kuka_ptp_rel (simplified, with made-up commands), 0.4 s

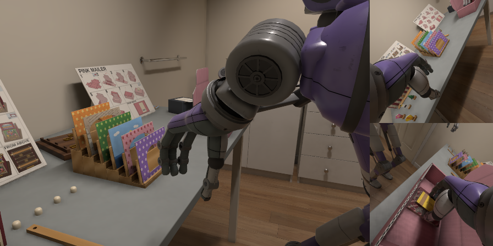R joints 101 74 -86 80 126 -71 -100, 464 -376 830, 10 1 -99, -5 100 0, 50, tips 15 14 125, 21 80 125, 4 79 125, -12 80 121. L joints 126 127 -94 133 109 -53 -38, 303 387 952, 14 0 -99, -81 58 -12, 58, tips 15 -11 125, 21 -83 125, 4 -83 125, -12 -84 122. Torso joints 378. Base. Camera 172 740 1146, 36 -89 -27, -92 -38 0

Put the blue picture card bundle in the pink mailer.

R: PTP_REL {A1 4.81, A2 5.65, A3 4.76, A4 5.88, A5 -0.62, A6 -5.14, A7 8.55}
R: GRIP(53.2)
R: SET_thumb({thumb_x -0.1, thumb_y -2.1, thumb_z 0.0})
R: SET_index({index_x -0.1, index_y -1.7, index_z 1.0})
R: SET_middle({middle_x 0.0, middle_y 2.1, middle_z 0.1})
R: SET_ring({ring_x 0.0, ring_y 1.5, ring_z 0.1})
L: PTP_REL {A1 0.00, A2 0.05, A3 0.01, A4 0.05, A5 -0.01, A6 0.00, A7 0.01}
L: GRIP(57.5)
